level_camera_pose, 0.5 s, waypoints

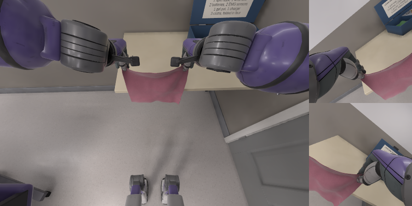R 107 298 325, -1 98 21, -1 -21 98, 0, tips 11 39 125, 18 49 125, 3 48 125, -13 47 122. L -106 298 325, 0 98 20, 0 20 -98, 0, tips 13 -41 125, 22 -48 125, 5 -51 126, -13 -47 122. Base. Head 0 60. Camera 1285, 0 87 50, 100 0 0
R527574331499598521499479598000t500500500i500500500m500500500r500500500 L473574331500598520500520402000t500500500i500500500m500500500r500500500 B500500500 E500500

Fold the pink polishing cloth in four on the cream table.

R527591333500598521500479598000t506520493i502488495m501496498r500501500 L473591333500598521500521402000t504479492i497511496m500508496r500499500
